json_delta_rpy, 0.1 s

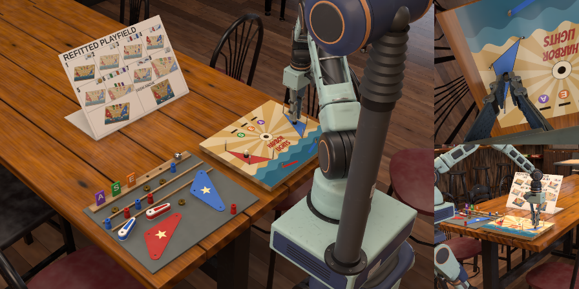R 454 -405 69, 0 0 -100, 0 100 0, 11. Base. Camera -446 907 1154, 55 -57 -61, -72 -69 0

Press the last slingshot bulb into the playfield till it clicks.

{"arm": {"position": {"x": 0.0, "y": -0.3, "z": -2.9}, "grip": 0.00}}
